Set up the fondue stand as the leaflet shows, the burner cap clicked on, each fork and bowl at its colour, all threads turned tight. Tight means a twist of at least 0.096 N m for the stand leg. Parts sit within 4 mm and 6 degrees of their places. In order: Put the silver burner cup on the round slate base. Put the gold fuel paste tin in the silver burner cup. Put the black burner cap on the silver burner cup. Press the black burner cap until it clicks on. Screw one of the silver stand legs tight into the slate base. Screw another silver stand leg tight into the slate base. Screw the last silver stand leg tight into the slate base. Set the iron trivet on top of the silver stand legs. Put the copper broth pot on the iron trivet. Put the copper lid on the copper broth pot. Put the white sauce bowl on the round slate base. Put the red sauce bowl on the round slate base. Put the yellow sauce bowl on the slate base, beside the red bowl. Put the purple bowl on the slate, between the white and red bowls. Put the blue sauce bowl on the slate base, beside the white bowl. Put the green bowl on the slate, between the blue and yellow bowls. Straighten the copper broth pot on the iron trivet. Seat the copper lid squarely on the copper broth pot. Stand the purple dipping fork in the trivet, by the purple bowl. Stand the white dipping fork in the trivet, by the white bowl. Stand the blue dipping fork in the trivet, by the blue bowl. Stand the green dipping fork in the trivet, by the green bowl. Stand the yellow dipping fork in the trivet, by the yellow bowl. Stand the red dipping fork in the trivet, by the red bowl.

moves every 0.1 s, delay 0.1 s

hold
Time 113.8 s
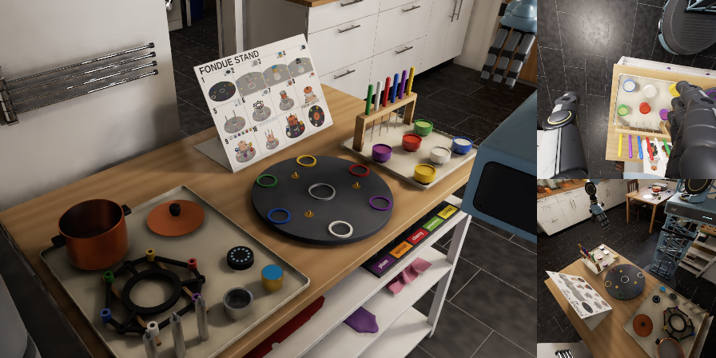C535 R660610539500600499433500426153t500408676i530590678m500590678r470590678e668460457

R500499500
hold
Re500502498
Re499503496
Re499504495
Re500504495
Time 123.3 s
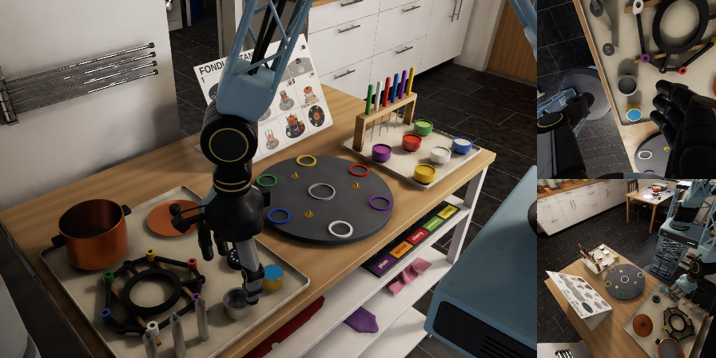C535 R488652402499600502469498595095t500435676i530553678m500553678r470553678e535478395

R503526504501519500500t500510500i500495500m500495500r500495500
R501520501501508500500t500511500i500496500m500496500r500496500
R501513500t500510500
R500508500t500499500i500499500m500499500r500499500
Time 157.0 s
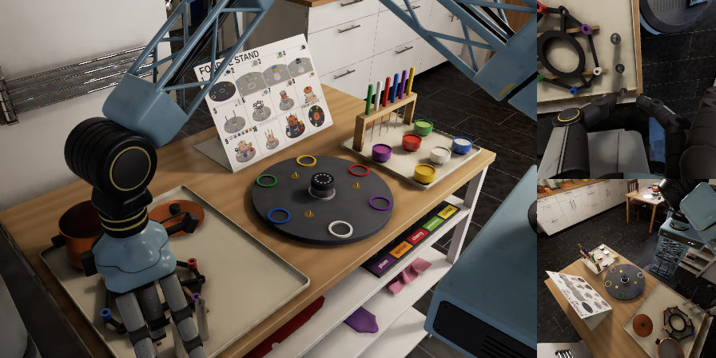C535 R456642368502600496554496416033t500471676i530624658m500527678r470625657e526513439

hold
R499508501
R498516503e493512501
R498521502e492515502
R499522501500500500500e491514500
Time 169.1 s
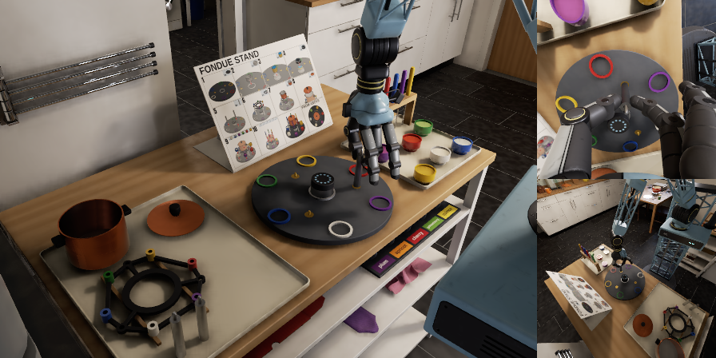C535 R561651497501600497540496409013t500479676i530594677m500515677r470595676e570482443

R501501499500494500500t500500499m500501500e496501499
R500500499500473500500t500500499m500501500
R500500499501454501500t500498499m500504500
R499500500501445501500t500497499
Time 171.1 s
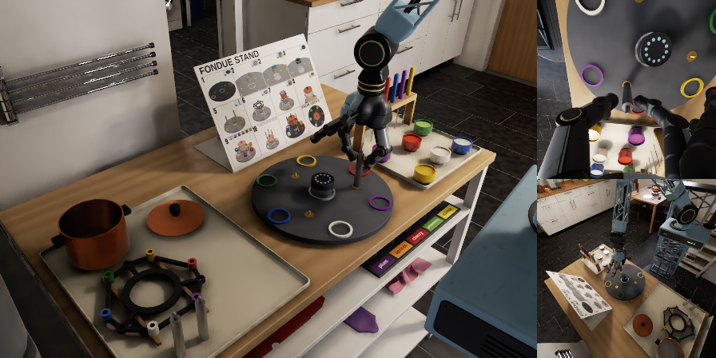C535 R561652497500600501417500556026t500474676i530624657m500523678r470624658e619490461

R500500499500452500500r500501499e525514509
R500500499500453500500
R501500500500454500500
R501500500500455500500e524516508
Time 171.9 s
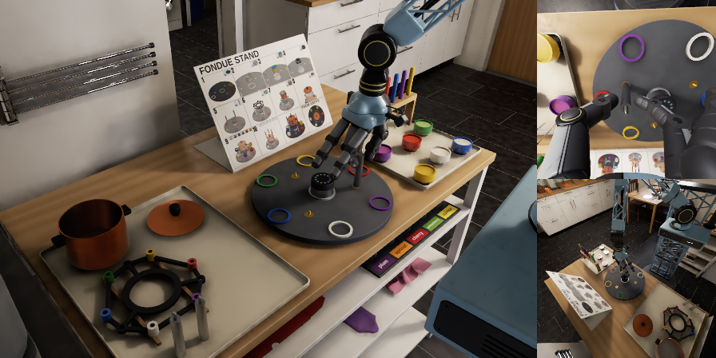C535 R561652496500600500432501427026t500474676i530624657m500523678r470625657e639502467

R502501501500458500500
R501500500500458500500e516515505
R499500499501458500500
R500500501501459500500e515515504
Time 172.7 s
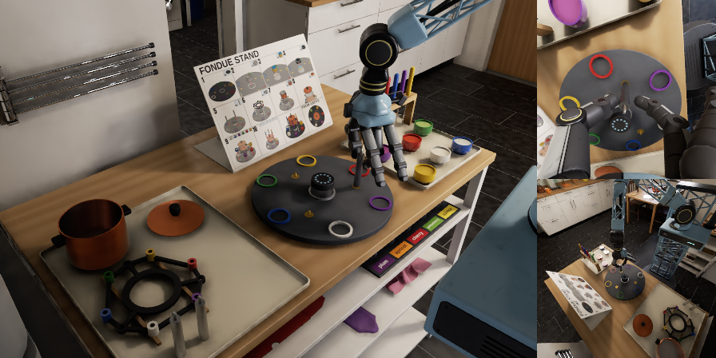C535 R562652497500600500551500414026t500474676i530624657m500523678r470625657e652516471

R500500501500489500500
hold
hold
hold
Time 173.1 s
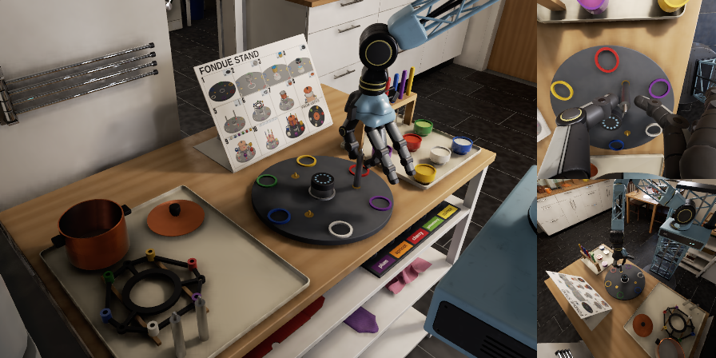C535 R562652497500600500560500420026t500474676i530624657m500523678r470625657e652517471

Rt500504500m500497500
R500500499t500505500m500496500
Rm500496500
Rt500500501m500496500
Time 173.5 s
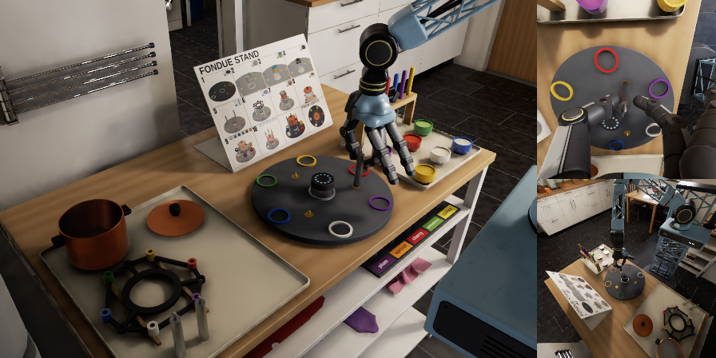C535 R562652497500600500560500420020t500477676i530624657m500520678r470625657e652517471

R500500500500504500500t500499500m500496500
R500500499500518500500m500496500
R500500499500533500500t500508497i500498502m500492497r500498502e492489497
R500499499499540500500t500517493i500495504m500480490r500493506
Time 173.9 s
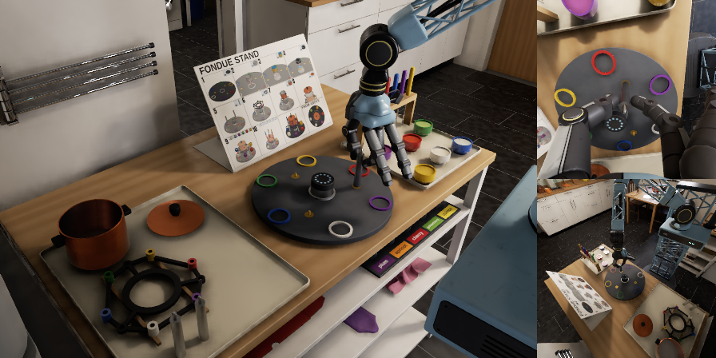C535 R562652497500600500536500407016t500477676i530624657m500516677r470625657e650514470

R500500499499541500500t500526489i500493506m500469483
R500500499500542500500t500525489i500492506m500469483r500493506e487485496
R500499498500542500500t500525489i500492506m500468483r500492506
R500499498499542500500i500492506m500468482r500492506
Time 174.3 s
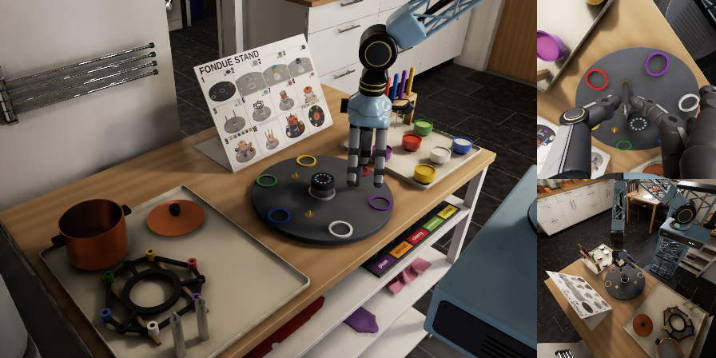C535 R561652497500600500473500404011t500480675i530616664m500514676r470617664e644508469

R500499498499542500500i500492505r500492506e485486494
R500499498499542500500t500524489i500492505m500468483r500492505
R500499498499543500500i500492505r500492505e483486494
R500499498499544500500t500523489i500492505m500469483
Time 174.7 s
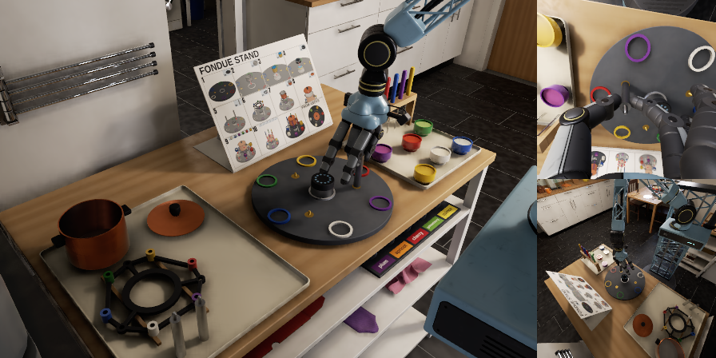C535 R561652497500600500420500439011t500480675i530607670m500514676r470606671e637501466

R500499498499545500500t500523490i500492504r500494503e481485494
R500499498499545499500i500491504
R500499498499545499500i500493504r500495502e479486493
R500499498500545500500t500522490r500495502
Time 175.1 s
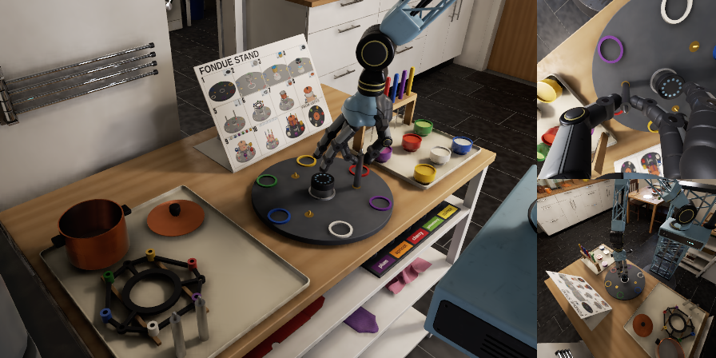C535 R561652497500600500400500504011t500480675i530597675m500515676r470600674e628495464

R500499498500546500500e478487492
R500499498499546500500r500496502
R500499498499547500500
R500499498499548499500
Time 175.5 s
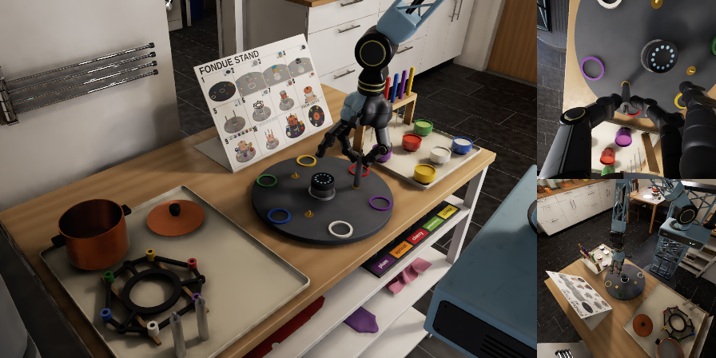C535 R561652497499600500427499568011t500481675i530595677m500515676r470596676e618490460

R500499498499549499500m500469484e476490491
R500499499499550500500
R501499499500551500500
R501500499500552499500e473491491
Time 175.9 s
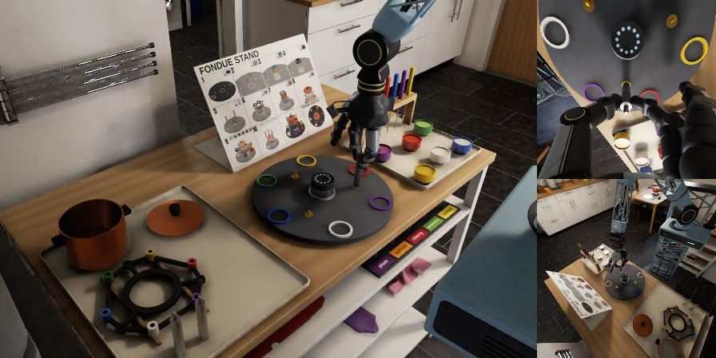C535 R561652498500600500494500600011t500481675i530595677m500515676r470595676e606485456

R501500499499553500500
R501500499499554500500
R502499499499555500500
R502500499500556499500e474495489
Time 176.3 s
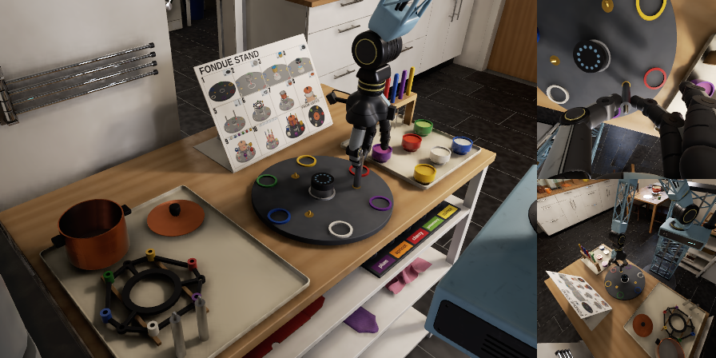C535 R561652498500600500569500572011t500481675i530595677m500515676r470595676e595483452

R502500499500557499500
R502500499499557500500
R503500499499557500500
R503500499500557500500
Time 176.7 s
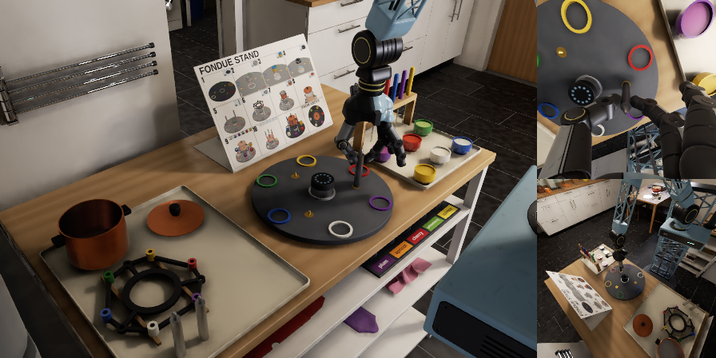C535 R561652498500600500600500494011t500480675i530595677m500515676r470595676e584481448

R503500498500557499500e475499490
R503500498500557499500
R503500498500557500500
R503500499500548500500
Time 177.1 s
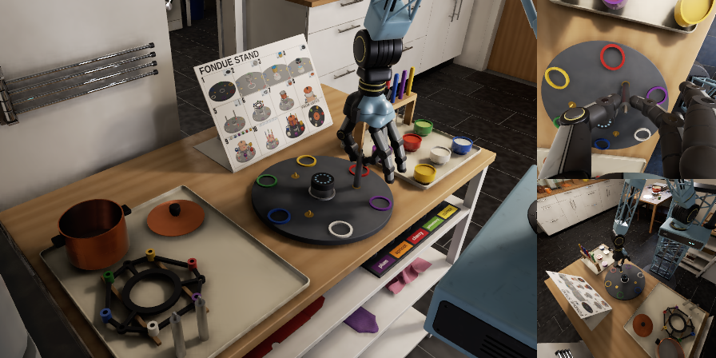C535 R561652497499600500560500420011t500480675i530595677m500514676r470595676e573481444

R503500499500525499500
R503499499500507499500
hold
hold
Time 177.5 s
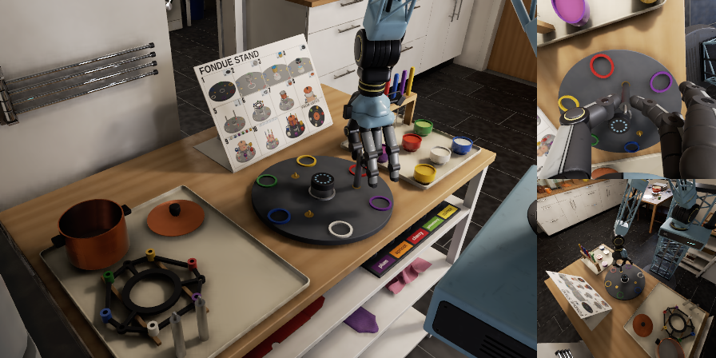C535 R561652497500600500539500408011t500480675i530595677m500514676r470595676e569482442

Rt500513495m500482492
Rt500502499m500497499
R503500500500499500500t500499500m500501500e498500499
R503500500500495500500e498500499
R502500500500475500500t500500499m500501500
R500500500500454500500t500499500
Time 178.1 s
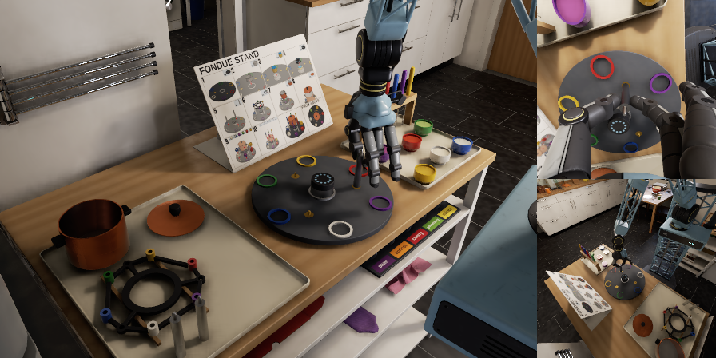C535 R562652497500600500546500411015t500478676i530595677m500516676r470595676e570482443

R500500500499445500500t500498500m500503500
R499500500500443500500t500498500
R498500499500442500500t500499499e527499511
R498500500500443500500
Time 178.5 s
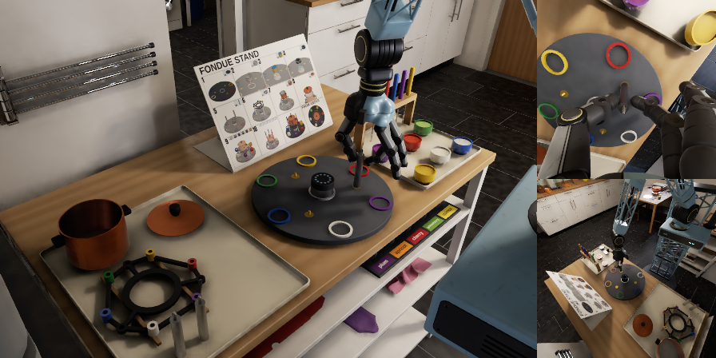C535 R562652497500600500597500475020t500475676i530595677m500518676r470595676e580481447

R499500501500444500500
R498500500500444501500i500515492m500503501r500515492
R498499499500443501500t500500501i500520488m500504501r500519489e530503511
R500499499500443500500i500520487m500504501r500519489
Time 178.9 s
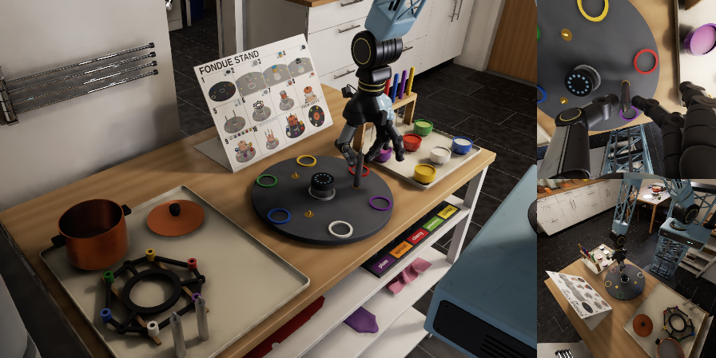C535 R561652497500600500582500558022t500475675i530602674m500519677r470601673e591482451

R500500500500444500500i500515490m500503501r500516489
R498500499500444500500i500512491r500512491e530507511
R499500499500445500500r500508493
R500500499499447500500i500504496
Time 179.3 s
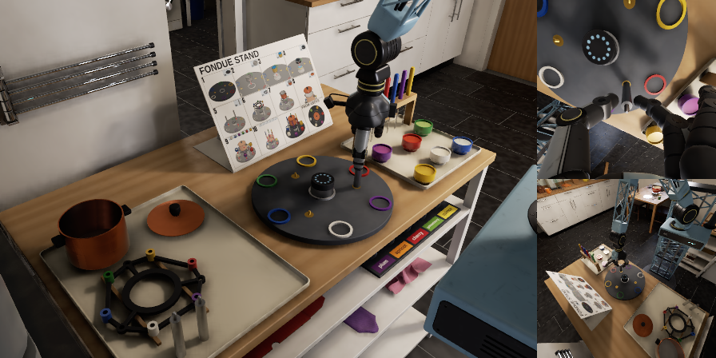C535 R561652497501600501508499600025t500475676i530622660m500523678r470621660e603484455

R499500499499448501500
R500500499500448501500i500501499r500504496
R501500499500449500500i500505496e528510509
R500500499500451500500i500505496
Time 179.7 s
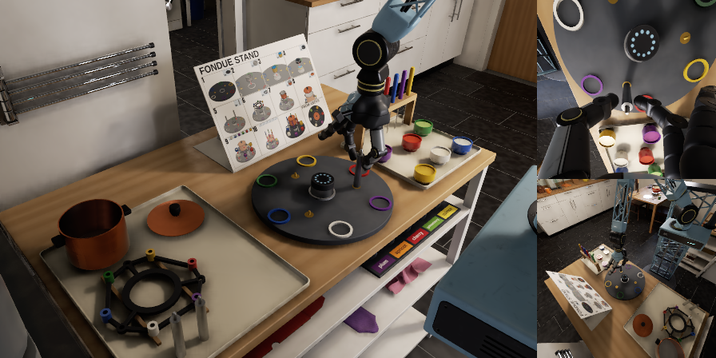C535 R561652497500600500434500575025t500475676i530620661m500523678r470621660e615488459

R500500499500452500500r500503497
R501500499501452501500e526512509
R501500499500453501500
R501500500500454500500
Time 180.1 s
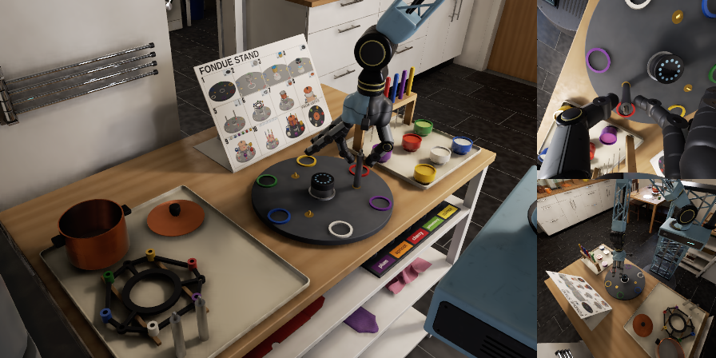C535 R561652496500600500401500511025t500475676i530624658m500523678r470620661e626494463

R500500500501455500500r500503497e522515507
R500500499501455500500
R502500499500456500500
R501500500500457500500r500503497e520515507
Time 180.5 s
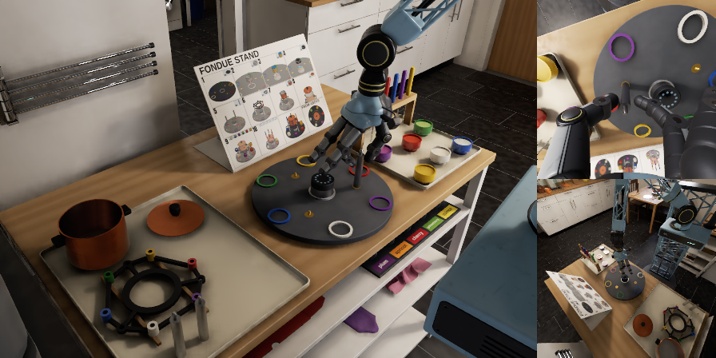C535 R561652496500600500417500444025t500475676i530623658m500523678r470619662e635500466

R500500500501457500500
R501500501501457500500r500503497e518516506
R500500501500457500500r500507494
R500500501500457500500
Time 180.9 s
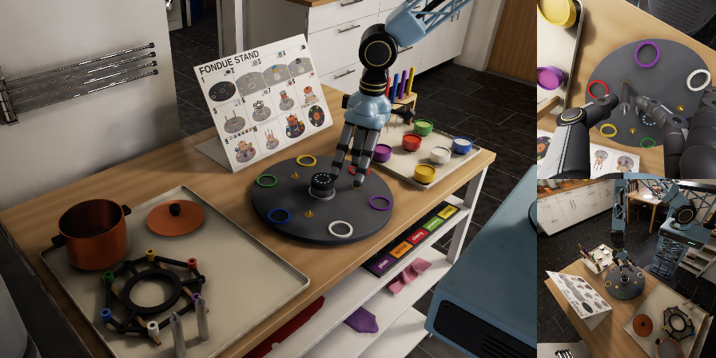C535 R562652497500600500469500405025t500475676i530623658m500523678r470617663e644507468

R500500500501458500500e515515504
R500500500501459500500
R500500500500459500500
R500500501500460500500e512514504
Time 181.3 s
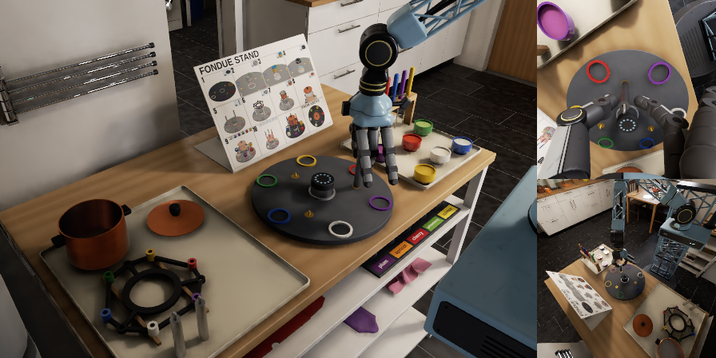C535 R562652497500600500532500405025t500475676i530623658m500523678r470625657e649513470

R500500500500474500500
R500500500500491500500
hold
hold
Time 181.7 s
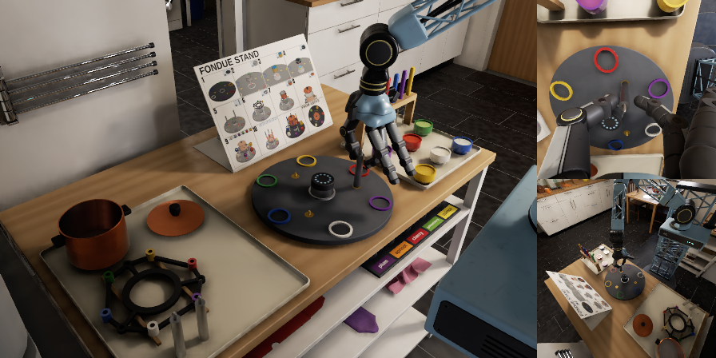C535 R562652497500600500560500420025t500475676i530623658m500523678r470625657e651516471

Rt500501500m500499500
Rt500505500m500495500
R500500500
Rt500505500m500495500
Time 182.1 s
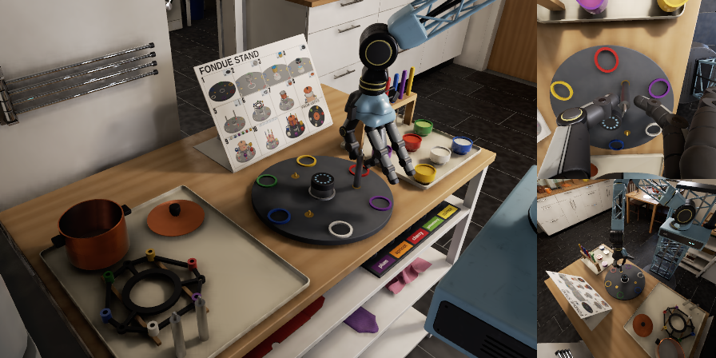C535 R562652497500600500560500420021t500476676i530623658m500521678r470625657e651515471

R501500500500501500500t500501500m500499500
R500500499500504500500t500507497i500499500m500491496r500498501
R500500499500518500500t500515494i500497503m500479491r500495504
R500500499500533500500t500523490i500493506m500469484r500492507e492489497
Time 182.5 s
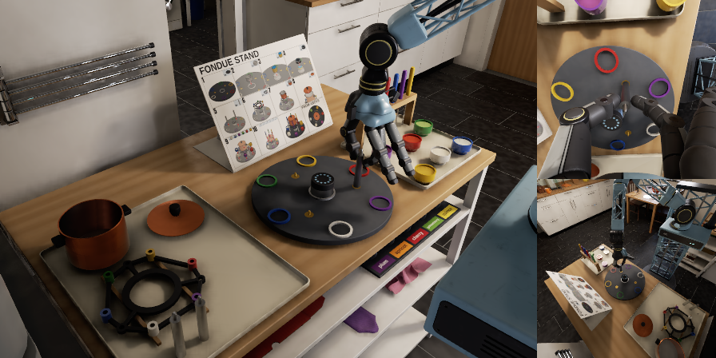C535 R562652497500600500555500416014t500478676i530621660m500516677r470623658e650514470

R500500498500540500500t500524489i500493506m500468483r500492506
R501500498499542500500t500524489i500492506m500468483r500492506
R501499498499542500500i500493505m500469484r500492506e488486495
R500499498499542500500i500494504m500470485r500492505
